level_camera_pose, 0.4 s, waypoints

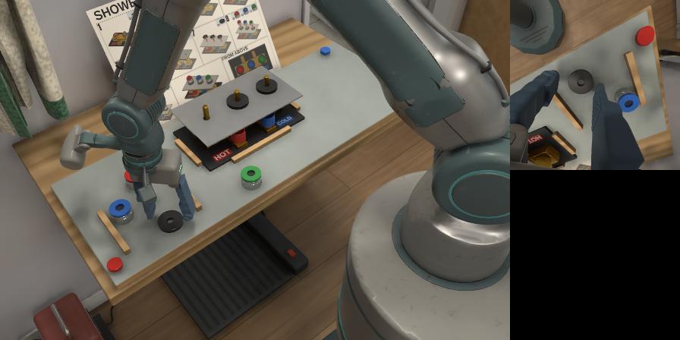R -218 710 569, -8 100 2, -99 -8 8, 57. Camera 773, -3 73 68, 100 4 0
R445677392492600502401492508057

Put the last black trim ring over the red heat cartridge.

R445685393492600501401492508057
